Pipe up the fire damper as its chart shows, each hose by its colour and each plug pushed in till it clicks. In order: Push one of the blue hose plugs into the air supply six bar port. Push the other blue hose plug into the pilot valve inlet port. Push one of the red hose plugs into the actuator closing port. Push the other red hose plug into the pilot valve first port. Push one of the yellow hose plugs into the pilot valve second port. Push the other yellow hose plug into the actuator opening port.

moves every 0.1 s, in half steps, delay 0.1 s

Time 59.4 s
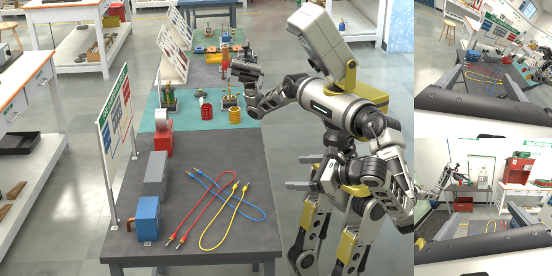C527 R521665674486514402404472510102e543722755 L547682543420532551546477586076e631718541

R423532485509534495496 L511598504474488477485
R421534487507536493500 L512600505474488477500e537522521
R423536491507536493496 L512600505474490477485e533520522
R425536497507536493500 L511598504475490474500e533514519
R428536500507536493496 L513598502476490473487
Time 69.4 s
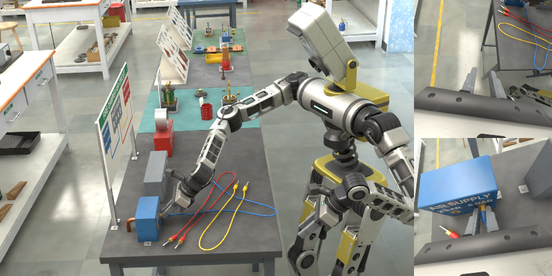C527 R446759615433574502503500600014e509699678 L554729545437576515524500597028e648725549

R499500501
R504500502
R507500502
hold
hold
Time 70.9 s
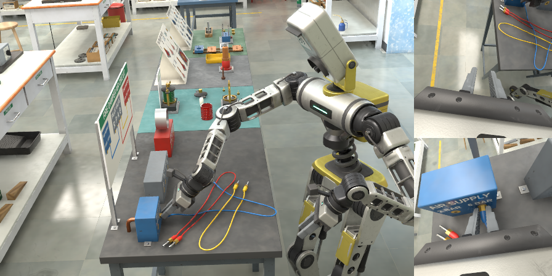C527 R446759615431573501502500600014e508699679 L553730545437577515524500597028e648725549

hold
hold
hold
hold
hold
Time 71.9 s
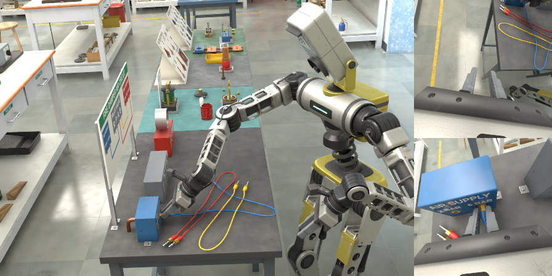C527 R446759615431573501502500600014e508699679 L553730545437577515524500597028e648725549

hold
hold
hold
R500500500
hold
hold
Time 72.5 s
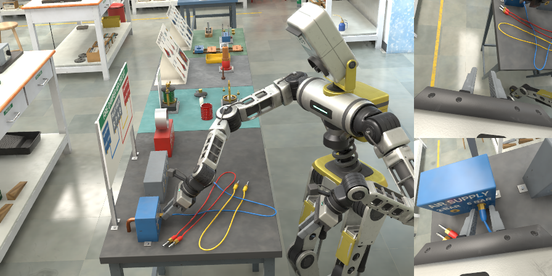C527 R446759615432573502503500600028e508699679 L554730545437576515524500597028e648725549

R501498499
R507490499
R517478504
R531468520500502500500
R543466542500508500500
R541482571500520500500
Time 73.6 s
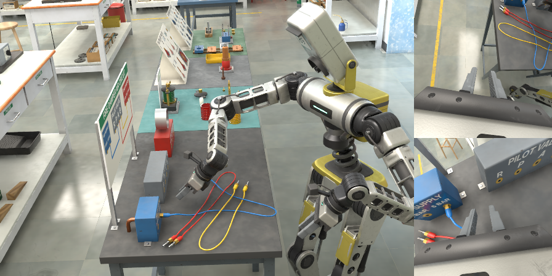C527 R461753642435573521532500595028e503697702 L554730545437576515524500597028e648725549

R535514600501538499500e501500552
R535512600500536500500e500484551
R535512600500536500500e502486554
R535512597500536500500
R537512596501536499500
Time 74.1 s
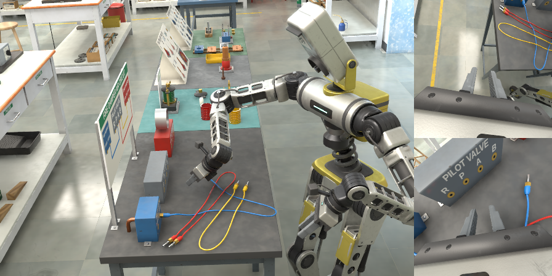C527 R471757669446574541562501579028e504696717 L554730545437576515524500597028e648725550

R534510593501536499500
R530510580501530499500
R523508562500524500500
R516506542500516500500
R511502528501510499500
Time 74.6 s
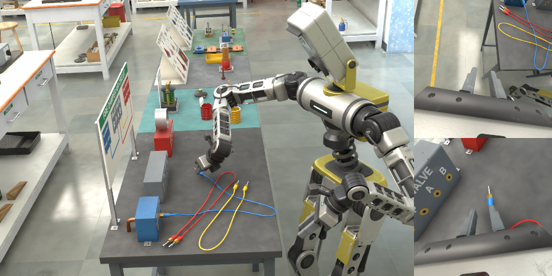C527 R479759690459574554581501559028e508697729 L554730545437576515524500597028e648725550

R506500513
R502500506500502500500
hold
hold
hold
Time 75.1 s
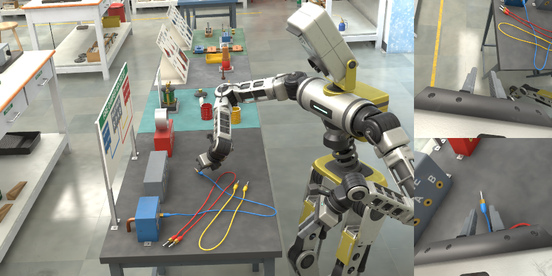C527 R480759693462574556583500556028e509697731 L554730545437576515524500597028e648725549

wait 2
R494510505
R489522512
R486528520
R484530522
R487524519
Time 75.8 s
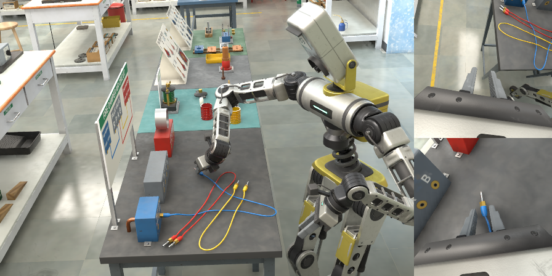C527 R477765696462574556582500557028e510698732 L554730545437576515524500597028e648725549

R492516512
R497506505
hold
R500500500
R500500500499500499472
hold
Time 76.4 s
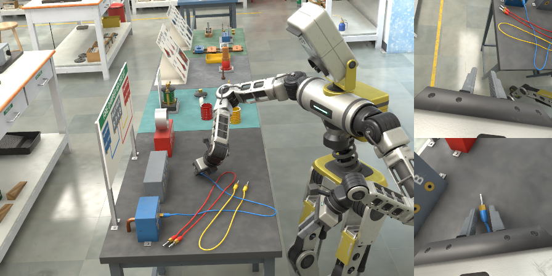C527 R476767698462574556582500557028e510699733 L554730545437576515524500597028e648725549

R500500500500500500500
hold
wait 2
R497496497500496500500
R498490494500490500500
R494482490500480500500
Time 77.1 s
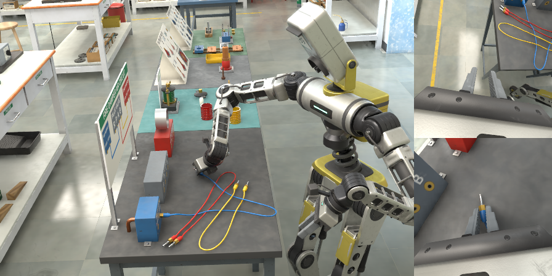C527 R476766698461574555581500558014e510698734 L554730545437576515524500597028e648725550

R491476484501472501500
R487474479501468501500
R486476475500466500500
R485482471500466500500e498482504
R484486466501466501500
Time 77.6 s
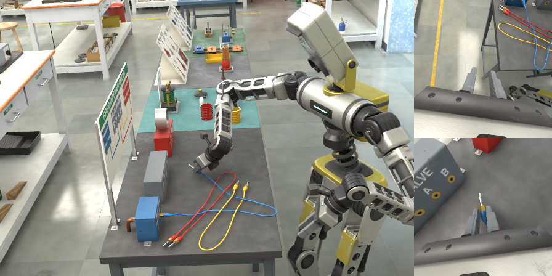C527 R473761693448574544564500576015e511695736 L554730545437576515524500597028e648725550

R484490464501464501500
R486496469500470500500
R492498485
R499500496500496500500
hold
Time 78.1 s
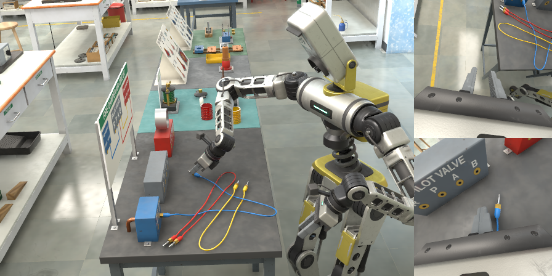C527 R470758685438573529542500591000e510693737 L554730545437576515524500597028e648725549

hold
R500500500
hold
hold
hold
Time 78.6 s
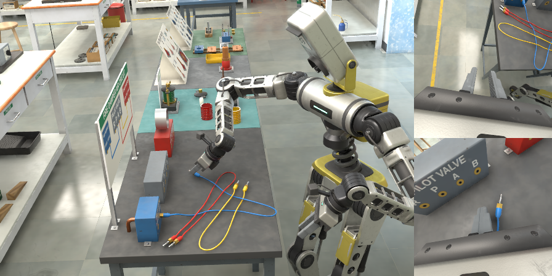C527 R470758685438573529542500591000e510693737 L554730545437576515524500597028e648725549

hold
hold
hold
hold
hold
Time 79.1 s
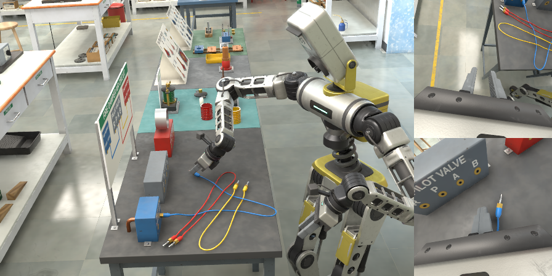C527 R470758685438573529542500591000e510693737 L554730545437576515524500597028e648725549

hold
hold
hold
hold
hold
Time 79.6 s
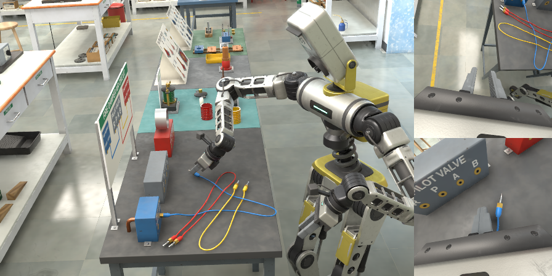C527 R470758685438573529542500591000e510693737 L554730545437576515524500597028e648725549

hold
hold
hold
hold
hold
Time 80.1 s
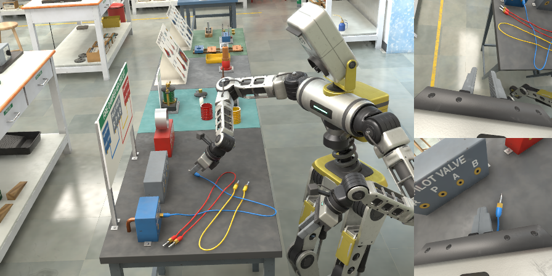C527 R470758685438573529542500591000e510693737 L554730545437576515524500597028e648725549

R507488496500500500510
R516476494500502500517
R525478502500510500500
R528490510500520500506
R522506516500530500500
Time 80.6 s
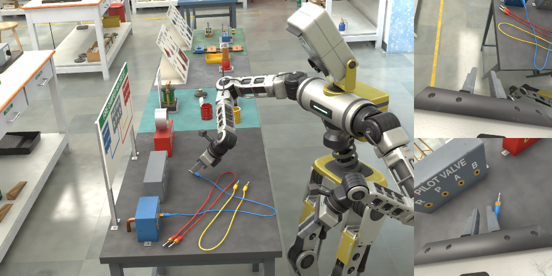C527 R473755685439573531545500589017e510692737 L554730545437576515524500597028e648725549

R512516519500534500503
R506520519500532500500
R505518514500528500500
R504512510500520500500
R502506506500512500500
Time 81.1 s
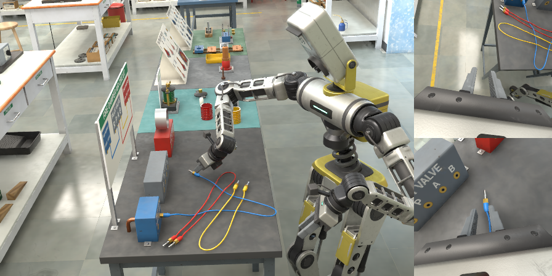C527 R477758690451573547569500572026e509696732 L554730545437576515524500597028e648725549

R501502504500506500500
R501502501500502500503
hold
hold
hold
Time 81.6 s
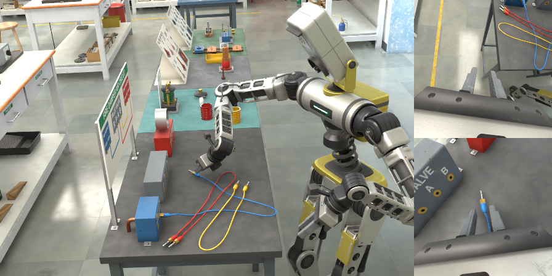C527 R477759690453573549572500569029e509697732 L554730545437576515524500597028e648725549

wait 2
R493508507
R487520512
R482528519
R483530520
R485524516
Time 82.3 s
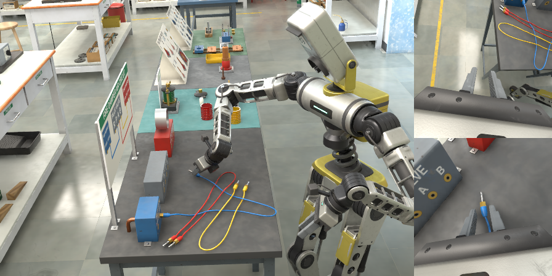C527 R473765694453573549572500569029e510698733 L554730545437576515524500597028e648725549

R490516509
R495508507
R500502503
hold
R500500500500500497471
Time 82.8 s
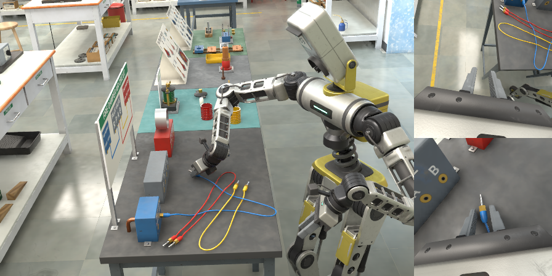C527 R472767695453573549572500569029e510698734 L554730545437576515524500597028e648725549

hold
R499500499500500500500
hold
hold
hold
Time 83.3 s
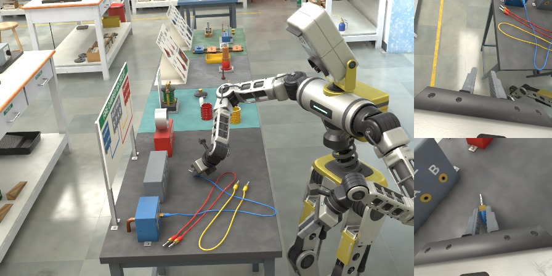C527 R472767695453573549572500569014e510698734 L554730545437576515524500597028e648725549

hold
hold
R500494497500496500500
R499490496500490500500
R495482491500482500500
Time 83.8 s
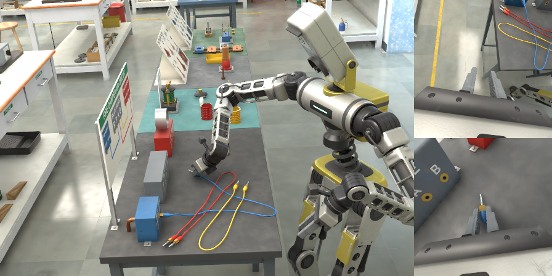C527 R472766695452573548571500571014e510698734 L554730545437576515524500597028e648725549

R492476485500474500500e501478513
R490472477500468500500
R489474470499466501500
R486480467499466501500
R487486464501466501500
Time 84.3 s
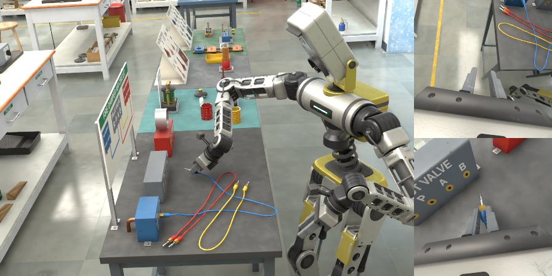C527 R469759688440573531546500589014e511693738 L554730545437576515524500597028e648725549

R488490462501466501500
R487494461500466500500
R485496462500466500500
R484496461499466501500
R484496461499468501500
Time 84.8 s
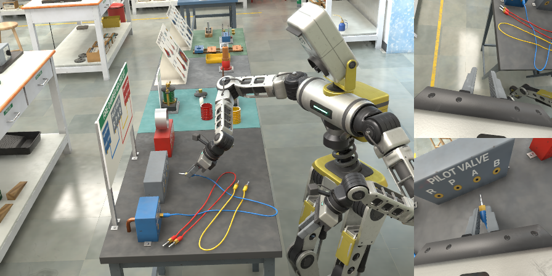C527 R465757677432573511515500599014e511692738 L554730545437576515524500597028e648725549

R481498463500470500500
R475502469499482499500e491492484
R472506474
R475506484
R485506495
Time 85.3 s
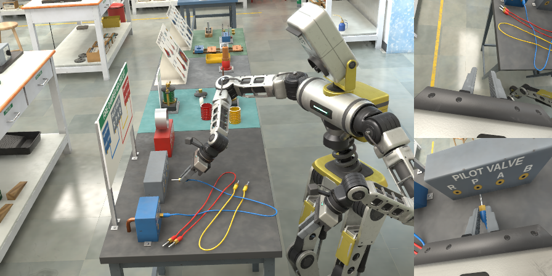C527 R459758670432573501502500600014e509691735 L554730545437576515524500597028e648725549

R492504499
hold
hold
hold
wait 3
R493500501501500499500
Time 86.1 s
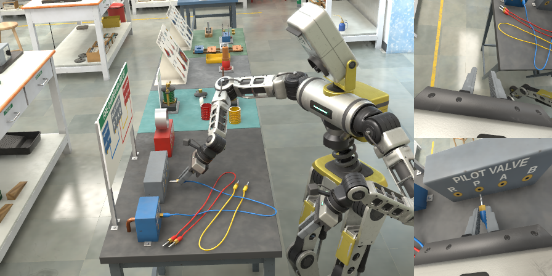C527 R458759670432573501502501600014e509691735 L554730545437576515524500597028e648725549

R486500502
R479500500
R476500500
R473500500
R469500501
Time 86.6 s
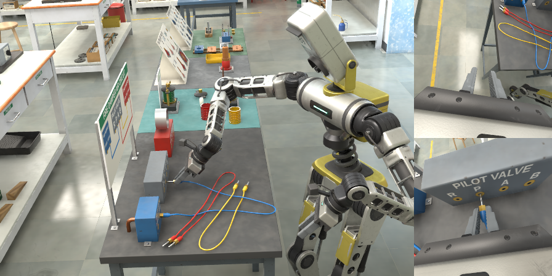C527 R453759670432574501501500600014e508691733 L554730545437576515524500597028e648725549

R466500501
R462498502500500500500
R464500502
R462500502
R470500502
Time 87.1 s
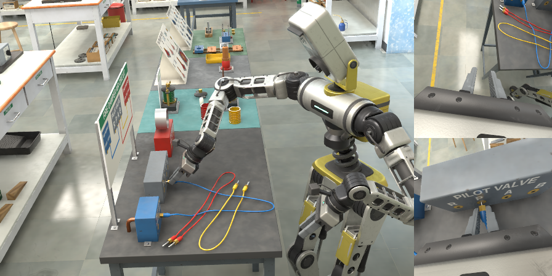C527 R447759670434575501501500600014e508691731 L554729545437576515524500597028e648725549

R480500502
R489500502
R496500501
R501500501
R506500500
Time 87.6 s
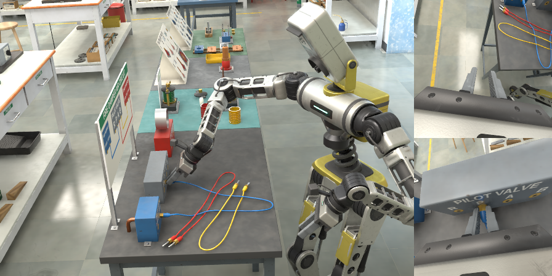C527 R447759670433575501501500600014e508691732 L554730545437576515524500597028e648725549

hold
hold
R506500500500500500514
hold
hold
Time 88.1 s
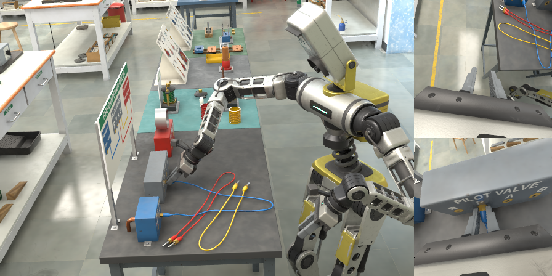C527 R447759670432574501501500600028e508691732 L553730545437576515524500597028e648725549

hold
hold
hold
R508488501
R517476495
R530464476500494500500
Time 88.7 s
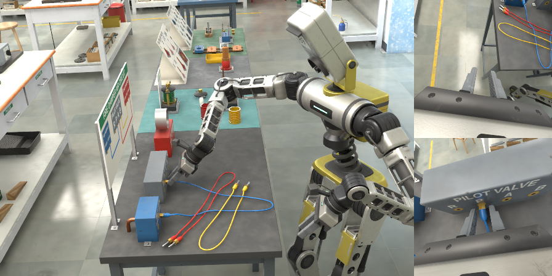C527 R449757670432574501501500600028e508690733 L553730545437576515524500597028e648725549

R536460453500486500500e492478488
R532472424500476500500
R523490402500468500500
R517502392500464500500
R514506392500462500500
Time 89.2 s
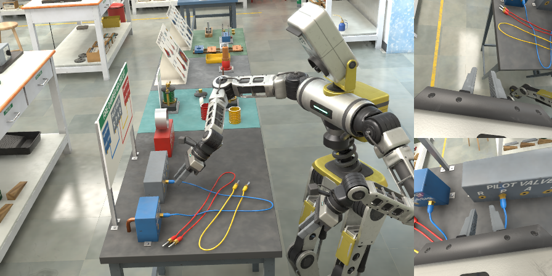C527 R456751651434574487481500598028e505689724 L554730545437576515524500597028e648725549

R511508392500462500500e487506440
R509510393500464500500e488502436
R507514393500464500500e492504430
R502516394499462501500e496508432
R498518395499462501500e500512428
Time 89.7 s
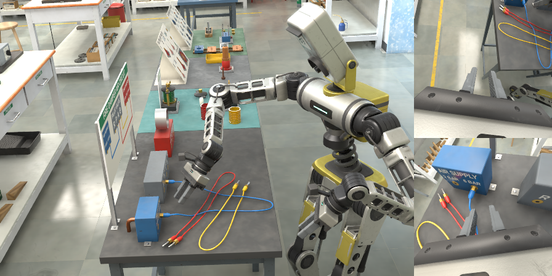C527 R459753624441574468452499587028e502690710 L554730545437576515524500597028e648725549

R498520398500464500500e505510427
R497520412500468500500e507510430
R494518430499474501500e509510441
R494514451497482500500
R498508470499490499500
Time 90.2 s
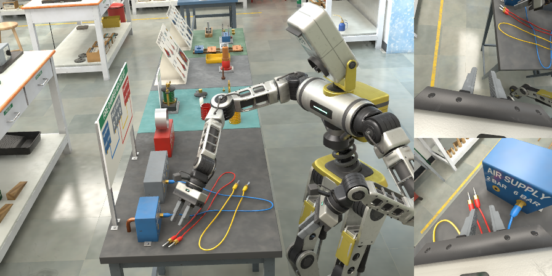C527 R458759598454573450426499567028e504693689 L554729545437576515524500597028e648725549

R498504486500494500500
R498502494
hold
hold
R500500500
hold
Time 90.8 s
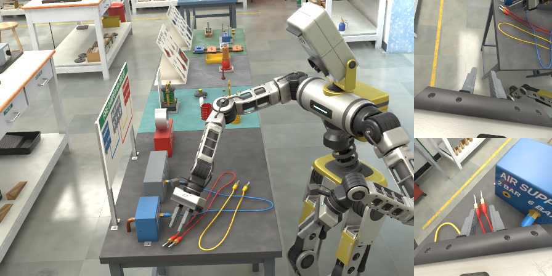C527 R457760595456573448423500564028e505693687 L554730545437576515524500597028e648725550

hold
R499506508500496500494
R498512515497490500500
R496518517497486500500
R495524512500486500500
R497524505500490500500
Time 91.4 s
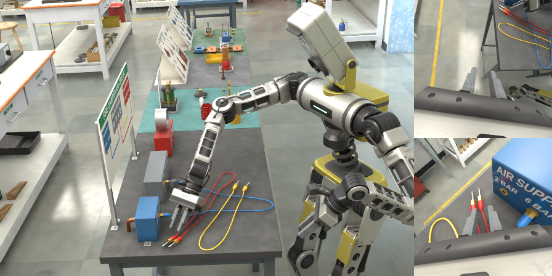C527 R457763598461573444418500557022e504695690 L554730545437576515524500597028e648725550

R499520501500494500500
R501514499500500500500
R504508496500504500500
R508504491501508499500
R505500485501512499500
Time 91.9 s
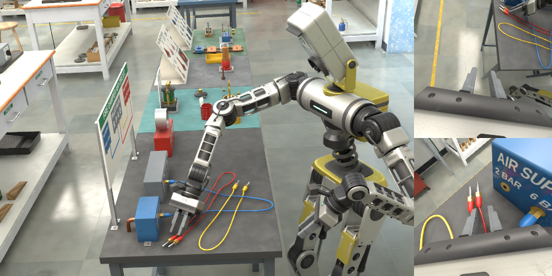C527 R457767597461573444418500558022e505697688 L554730545437576515524500597028e648725550

R497500481500514500500
R488500481499514501500
R483500478500512500500
R482500476500510500500
R486500481501508501500
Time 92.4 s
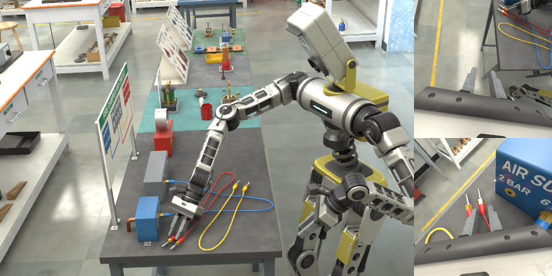C527 R455767592455573449425501566022e507699682 L554730545437576515524500597028e648725550

R491500490
R495500494500502500500
hold
hold
R500500500500500500478
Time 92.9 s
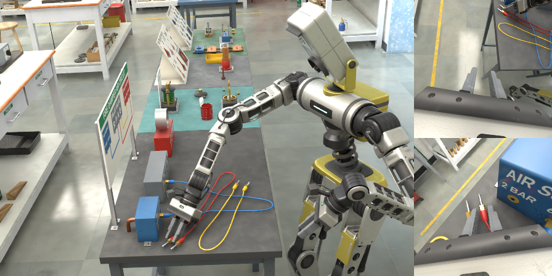C527 R453767589453573450427500568022e510700676 L554730545437576515524500597028e648725550

hold
hold
hold
hold
hold
